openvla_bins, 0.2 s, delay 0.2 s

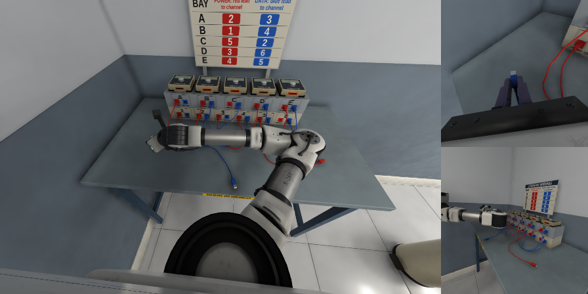R -268 -32 607, -64 0 77, 61 -61 51, 14. Base. Head 5 50. Camera 541, 0 -64 -76

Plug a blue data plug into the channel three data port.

161 111 132 128 144 145 0 128 128 128 128 128
